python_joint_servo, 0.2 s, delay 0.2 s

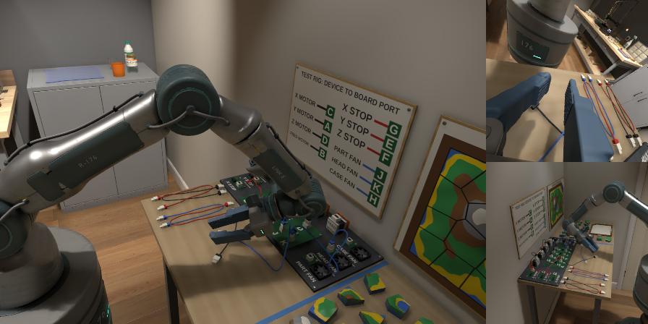R joints -10 54 84 16 105 -2, 431 142 79, -90 11 -42, 2 98 21, 29. Torso joints 159. Base. Camera 431 -500 628, 9 87 -49, 100 -8 5
arm.servo_j([-0.182, 0.949, 1.464, 0.283, 1.833, -0.033])
arm.gripper.move(0.029)
torso.move(0.159)
base.move(0.000, 0.000, 0.000)

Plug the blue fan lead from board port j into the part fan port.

arm.servo_j([-0.087, 1.020, 1.420, 0.615, 1.789, 0.175])
